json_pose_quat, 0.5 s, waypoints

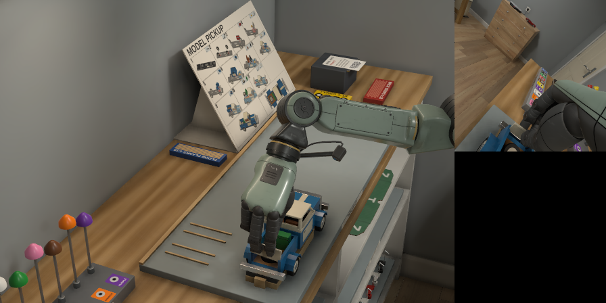R 403 440 103, 8 10 -99, -18 98 9, 0, tips 19 47 148, 31 64 150, 8 65 149, -13 52 67. Camera -189 1365 937, 51 -70 -50, -81 -59 -2
{"arm": {"position": [0.403, 0.440, 0.103], "rotation": [0.043, -0.091, 0.994, 0.048], "gripper": 0.000, "thumb": [0.019, 0.047, 0.148], "index": [0.031, 0.064, 0.150], "middle": [0.008, 0.065, 0.149], "ring": [-0.013, 0.052, 0.067]}}

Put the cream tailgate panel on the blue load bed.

{"arm": {"position": [0.404, 0.441, 0.100], "rotation": [0.030, -0.090, 0.994, 0.047], "thumb": [0.022, 0.071, 0.139], "index": [0.028, 0.052, 0.145], "middle": [0.007, 0.054, 0.144]}}
